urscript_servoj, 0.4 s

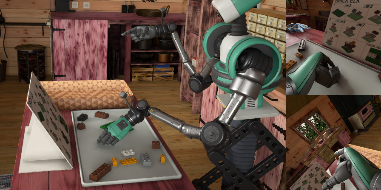R joints 14 27 44 128 65 -78 65, 466 -380 395, 62 75 -24, 77 -64 -2, 72, tips 15 -12 123, 15 106 124, 6 43 75, -10 40 66, -22 39 60. L joints 30 14 -44 91 -20 -72 118, 598 70 28, 54 -35 -76, -55 -84 0, 16, tips 15 -24 124, 15 -66 125, 6 -44 73, -10 -40 65, -22 -39 59. Torso joints 246. Base. Camera 556 1507 711, -8 -95 -32, -100 7 4
servoj([0.2525, 0.4734, 0.7710, 2.2392, 1.1297, -1.3586, 1.1326]) # right
rq_move(65) # right
set_thumb([0.015, -0.012, 0.123]) # right
set_index([0.015, 0.106, 0.124]) # right
set_middle([0.006, 0.043, 0.075]) # right
set_ring([-0.010, 0.040, 0.066]) # right
set_little([-0.022, 0.039, 0.060]) # right
servoj([0.5214, 0.2456, -0.7639, 1.5892, -0.3529, -1.2516, 2.0621]) # left
rq_move(213) # left
set_thumb([0.015, -0.024, 0.124]) # left
set_index([0.015, -0.066, 0.125]) # left
set_middle([0.006, -0.044, 0.073]) # left
set_ring([-0.010, -0.040, 0.065]) # left
set_little([-0.022, -0.039, 0.059]) # left
set_torso([0.246])
set_base([0.000, 0.000, 0.0000])

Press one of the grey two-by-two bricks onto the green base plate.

rq_move(66) # right
set_middle([0.006, 0.043, 0.076]) # right
servoj([0.5243, 0.2418, -0.7603, 1.6141, -0.3491, -1.2778, 2.0473]) # left
rq_move(254) # left
set_thumb([0.017, -0.047, 0.118]) # left
set_index([0.018, -0.045, 0.118]) # left
set_middle([0.007, -0.044, 0.069]) # left
set_ring([-0.009, -0.040, 0.061]) # left
set_little([-0.020, -0.040, 0.055]) # left
set_base([0.000, 0.000, 0.0001])
